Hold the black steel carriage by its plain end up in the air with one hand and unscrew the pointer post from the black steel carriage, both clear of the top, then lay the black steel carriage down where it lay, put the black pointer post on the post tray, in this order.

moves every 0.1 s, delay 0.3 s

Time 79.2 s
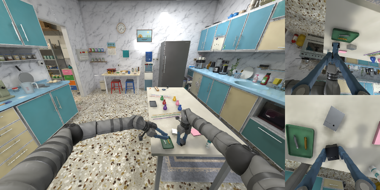C524 R575661381501600500591500541039e586583299 L542636371582557507491501600006e416585329

hold
hold
hold
R500499500 L501501502
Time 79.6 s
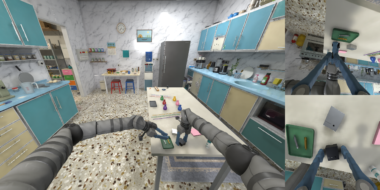C524 R575661381501600500591500541062e586583299 L542636371582557507491501600006e416585329

R501492498 L501506507
R502484497501500501500 L502513514
R506473493502500502500 L503521522
R509466489505500503505 L504526530
R515464484510500505500 L505530534
R519466480515500507510 L505531535
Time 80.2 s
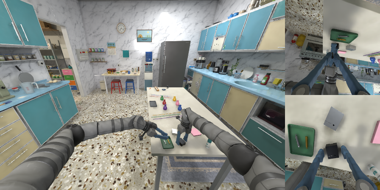C524 R576657380500600501591500541062e591582298 L543639375582557507491501600006e419588329

R523469476518500509500 L505531534
R525469475520500510515 L505529530
R526469474521500511500 L503523521
R525470475520500511500 L502516511
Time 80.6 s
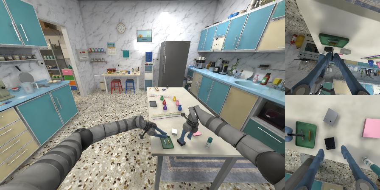C524 R581646374495599514591499541071e612582286 L544649385582557506492501600006e429594328

R522474478518500509500 L500511505
R516479483514500507500 L500509501
R510487490
R505493495504500502503e506506486 L500504500500500500510
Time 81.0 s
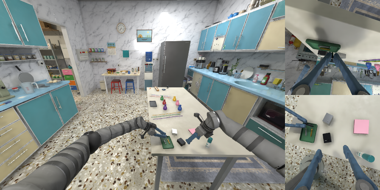C524 R589637367484592536591500541077e630586266 L545655391582557507491501600006e436597328

Re501504495
hold
hold
hold
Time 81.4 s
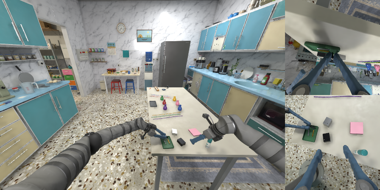C524 R591634364481588543591500541077e634588259 L545657391582557507491501600006e437598327

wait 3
L497487500
L493474500500500500509
L485462499
L478456498500500500525
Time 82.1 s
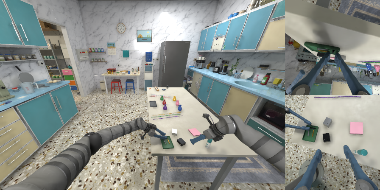C524 R591634364481588543591500541080e634588259 L545657391582557507491501600017e437598327

L469452497
L464451497500501500509
L466457497
L472465497
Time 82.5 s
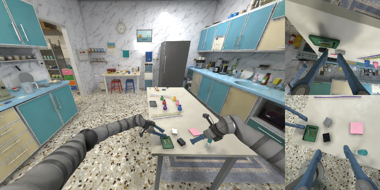C524 R591634364481588543591500541080e634588259 L542647391582557507491500600041e430593329

L482478498
hold
L497496499
hold
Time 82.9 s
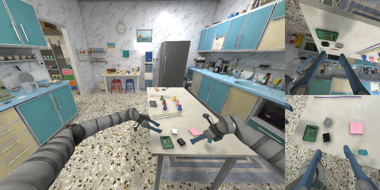C524 R591634364481588543591500541080e634588259 L530632390582557507491500600050e415584329

hold
hold
hold
hold
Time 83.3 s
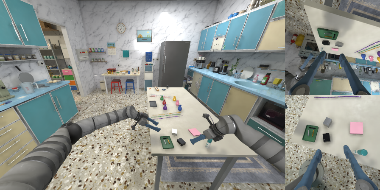C524 R591634364481588543591500541080e634588259 L529630389582557507492500600050e415584329

hold
hold
hold
hold
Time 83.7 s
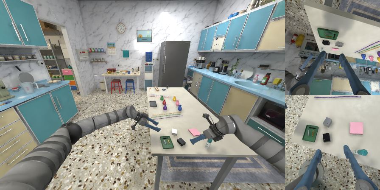C524 R591634364481588543591500541080e634588259 L529630389582557507492500600050e415584329

hold
hold
hold
hold
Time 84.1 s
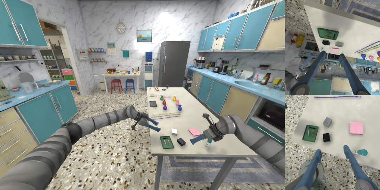C524 R591634364481588543591500541080e634588259 L529630389582557507492500600050e415584329

done
